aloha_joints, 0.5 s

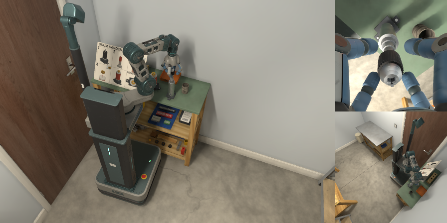R joints 46 -10 -23 127 -4 72 59, 371 -249 241, 6 -2 -100, -3 -100 2, 58, tips 0 -38 157, 39 0 157, 0 38 157, -38 0 157. Torso joints 591. Base. Camera -997 -600 1449, 63 17 -76, 29 -96 3
[0.805, -0.182, -0.399, 2.221, -0.061, 1.254, 1.038, 0.36, 0.000, -0.038, 0.157, 0.039, 0.000, 0.157, 0.000, 0.038, 0.157, -0.038, 0.000, 0.157, 0.591, 0.000, 0.000, 0.000]

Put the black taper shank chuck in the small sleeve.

[0.908, -0.203, -0.509, 2.063, -0.367, 1.431, 1.263, 0.36, 0.000, -0.039, 0.157, 0.039, 0.000, 0.157, 0.000, 0.039, 0.157, -0.039, 0.000, 0.157, 0.590, 0.000, 0.000, 0.000]
